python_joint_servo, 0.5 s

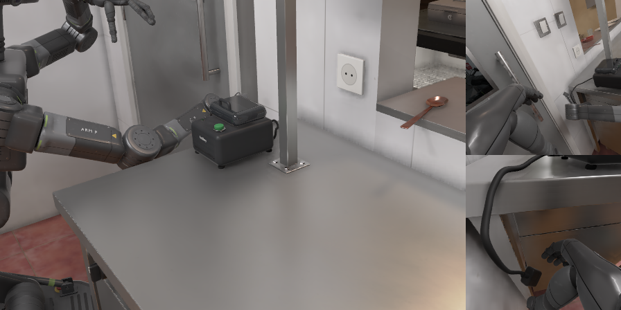R joints 74 -1 -58 48 4 -102 151, 700 -136 727, 56 -7 -83, -25 -97 -8, 73, tips 15 3 124, 21 91 125, 4 91 125, -12 92 122, -28 93 108. L joints 103 47 -39 127 77 -92 62, 435 115 1115, 27 -34 -90, -90 25 -36, 96, tips 15 12 123, 21 -106 124, 4 -106 125, -13 -107 122, -28 -104 102. Torso joints 162. Camera 225 -1452 1448, 27 86 -43, 94 -32 -6
right.servo_j([1.287, -0.013, -1.008, 0.842, 0.077, -1.786, 2.634])
right.gripper.move(0.073)
right.move_thumb(0.015, 0.003, 0.124)
right.move_index(0.021, 0.091, 0.125)
right.move_middle(0.004, 0.091, 0.125)
right.move_ring(-0.012, 0.092, 0.122)
right.move_little(-0.028, 0.093, 0.108)
left.servo_j([1.804, 0.813, -0.682, 2.225, 1.346, -1.601, 1.089])
left.gripper.move(0.096)
left.move_thumb(0.015, 0.012, 0.123)
left.move_index(0.021, -0.106, 0.124)
left.move_middle(0.004, -0.106, 0.125)
left.move_ring(-0.013, -0.107, 0.122)
left.move_little(-0.028, -0.104, 0.102)
torso.move(0.162)

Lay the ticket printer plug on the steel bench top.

right.servo_j([1.361, -0.084, -1.164, 0.557, 0.222, -1.589, 2.751])
right.gripper.move(0.056)
right.move_thumb(0.015, 0.012, 0.124)
right.move_index(0.021, 0.081, 0.125)
right.move_middle(0.004, 0.081, 0.125)
right.move_ring(-0.012, 0.082, 0.122)
right.move_little(-0.027, 0.083, 0.109)
left.servo_j([1.806, 0.812, -0.681, 2.224, 1.347, -1.602, 1.089])
